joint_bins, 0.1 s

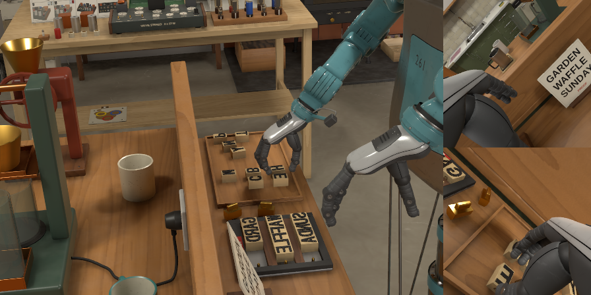R joints -9 53 -30 129 2 -69 66, 327 -287 53, 0 0 -100, 98 -20 0, 41, tips 16 19 124, 21 74 125, 4 75 125. L joints 52 84 -43 126 74 -65 28, 416 341 312, 0 0 -100, -97 26 0, 96, tips 15 12 123, 21 -106 124, 4 -106 125. Torso joints 445. Base. Camera 834 1122 853, -23 -87 -44, -96 28 -5

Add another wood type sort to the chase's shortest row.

127 128 128 127 127 129 128 108 128 128 128 128 128 128 128 128 128 128 128 128 128 128 128 128 255 128 128 128 128 128 128 128 128 128 128 128 128 128
